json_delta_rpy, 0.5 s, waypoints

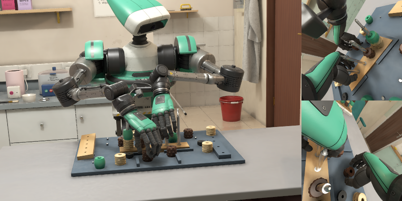R 659 -29 46, 0 0 -100, 64 77 0, 46, tips 15 16 125, 21 77 126, 4 77 126, -12 77 122, -27 80 109. L 560 39 70, 5 21 -98, -97 25 1, 22, tips 16 -28 124, 21 -65 125, 4 -66 125, -13 -66 121, -28 -68 109. Base. Camera 1998 -119 490, -98 8 -20, 9 99 -5

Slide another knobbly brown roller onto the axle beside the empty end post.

{"right": {"position": {"x": 0.3, "y": 0.4, "z": -1.9}, "grip": 0.27, "thumb": {"thumb_x": 0.2, "thumb_y": 10.4, "thumb_z": -0.6}, "index": {"index_x": -0.6, "index_y": -9.2, "index_z": -0.6}, "middle": {"middle_x": 0.0, "middle_y": -8.7, "middle_z": -1.0}, "ring": {"ring_x": 0.0, "ring_y": -8.6, "ring_z": 0.0}, "little": {"little_x": -0.1, "little_y": -8.9, "little_z": 0.0}}, "left": {"position": {"x": -0.1, "y": 0.2, "z": -1.5}, "grip": 0.47, "thumb": {"thumb_x": -0.6, "thumb_y": 10.9, "thumb_z": 0.0}, "index": {"index_x": 0.0, "index_y": -12.0, "index_z": 0.0}, "middle": {"middle_x": 0.0, "middle_y": -11.0, "middle_z": 0.0}, "ring": {"ring_x": 0.0, "ring_y": -11.0, "ring_z": 0.0}, "little": {"little_x": 0.3, "little_y": -11.8, "little_z": 0.2}}, "base": {"forward": 0.1, "left": -0.2, "turn_left": 0.0}}
